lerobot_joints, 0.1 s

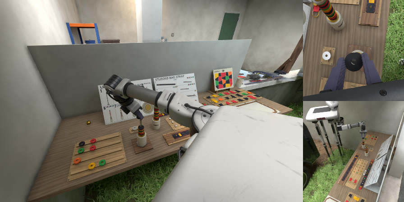R joints 93 110 -84 100 -96 100 105, 599 -422 1011, -9 -46 -88, -98 18 0, 31. Torso joints 575. Base. Head -51 30. Camera 227 -70 1392, 55 -67 -50, -77 -63 0
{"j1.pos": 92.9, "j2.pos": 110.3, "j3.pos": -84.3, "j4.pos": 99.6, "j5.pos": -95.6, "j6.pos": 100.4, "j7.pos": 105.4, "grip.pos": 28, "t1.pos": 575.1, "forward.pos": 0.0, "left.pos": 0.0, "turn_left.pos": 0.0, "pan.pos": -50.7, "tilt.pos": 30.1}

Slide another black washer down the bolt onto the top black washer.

{"j1.pos": 93.1, "j2.pos": 109.7, "j3.pos": -85.1, "j4.pos": 99.6, "j5.pos": -96.5, "j6.pos": 99.6, "j7.pos": 105.3, "grip.pos": 24, "t1.pos": 575.0, "forward.pos": 0.1, "left.pos": -0.1, "turn_left.pos": 0.0, "pan.pos": -50.7, "tilt.pos": 30.1}
